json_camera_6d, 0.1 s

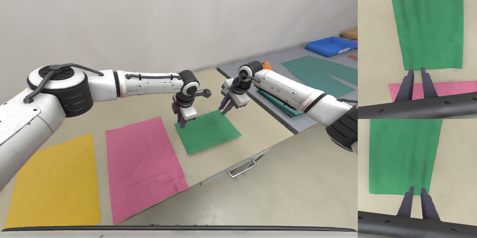R 231 -46 690, -8 47 88, -37 -83 41, 20. L 11 20 633, -6 52 85, 38 80 -46, 20. Base. Head 0 50. Camera 1373, 0 -64 -77
{"right": {"position": [0.231, -0.046, 0.690], "rotation": [-0.924, 0.294, -0.242, -0.373, -0.831, 0.412], "gripper": 0.020}, "left": {"position": [0.011, 0.020, 0.633], "rotation": [0.923, -0.296, 0.244, 0.380, 0.802, -0.462], "gripper": 0.020}, "base": [0.000, 0.000, 0.000], "head": [0.001, 0.873]}

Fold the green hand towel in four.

{"right": {"position": [0.237, -0.030, 0.712], "rotation": [-0.924, 0.296, -0.241, -0.379, -0.788, 0.486], "gripper": 0.013}, "left": {"position": [0.013, 0.040, 0.652], "rotation": [0.923, -0.294, 0.247, 0.382, 0.772, -0.508], "gripper": 0.013}, "base": [0.000, 0.000, 0.000], "head": [0.001, 0.873]}
